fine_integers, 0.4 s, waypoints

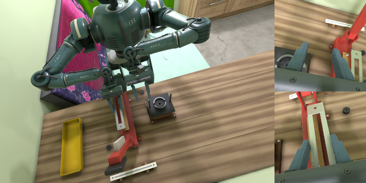R 442 -147 129, 77 -1 -64, -1 -100 1, 41. L 479 4 243, 75 0 -66, -1 -100 -1, 48. Base. Camera 782 -27 803, -52 2 -85, 25 96 -13
44164,-14676,12929,28335,-131,13272,4134,47913,413,24287,-28626,141,-12891,4750,0,0,0

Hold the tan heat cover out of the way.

43879,-23885,6830,28340,36,13204,3203,47854,-7656,17815,-28599,131,-12954,4750,-17,8,-1
